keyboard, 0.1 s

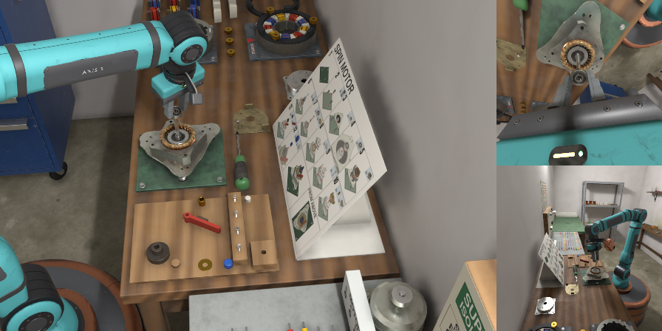R -178 838 978, -17 97 19, -74 0 -67, 30. Camera 1801, -1 73 69, 100 1 0

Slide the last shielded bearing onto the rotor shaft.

> a1 x8
